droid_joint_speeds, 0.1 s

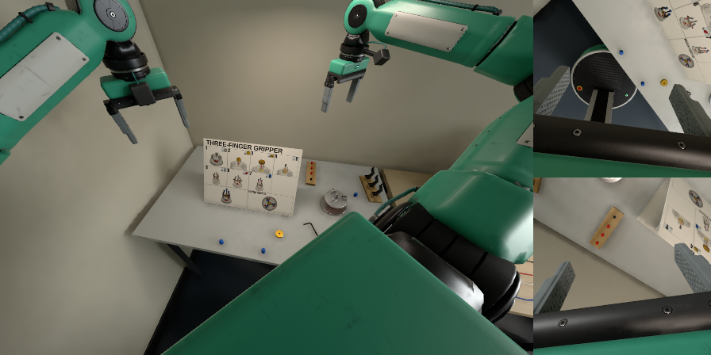R joints -1 110 12 101 112 -96 14, 456 -555 452, 0 0 -100, 0 100 0, 110. L joints 95 5 -66 79 91 -115 75, 578 -50 470, 0 0 -100, 0 -100 0, 110. Torso joints 715. Base. Camera 120 -48 706, 56 -39 -73, -57 -82 0

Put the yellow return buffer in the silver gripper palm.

[0.19, -0.12, -0.12, 0.12, -0.09, -0.07, 0.06, 0.00, 0.00, 0.00, 0.00, 0.01, 0.00, 0.00, 0.01, 0.00, -0.001, 0.000, 0.000, 0.00]
